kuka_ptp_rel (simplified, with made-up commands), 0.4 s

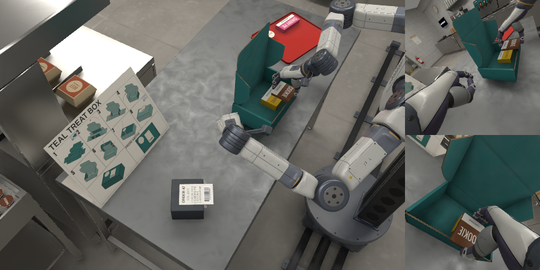R joints 78 1 -89 103 42 -102 100, 462 113 956, -1 -1 -100, 100 -6 -1, 75, tips 15 3 125, 21 93 126, 4 93 126, -12 93 122, -28 103 103. L joints 25 58 1 84 98 -88 -44, 516 431 997, -1 -24 -97, -66 73 -17, 0, tips 33 -78 94, 29 -110 121, 6 -40 64, -10 -37 59, -22 -38 54. Torso joints 708. Base. Camera 226 1114 2010, 31 -49 -81, -85 -53 0

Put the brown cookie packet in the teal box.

R: PTP_REL {A1 0.59, A2 -10.01, A3 0.14, A4 -15.03, A5 -0.11, A6 3.73, A7 -3.41}
R: GRIP(60.5)
L: PTP_REL {A1 0.04, A2 0.00, A3 -0.05, A4 0.17, A5 -0.05, A6 0.03, A7 0.17}
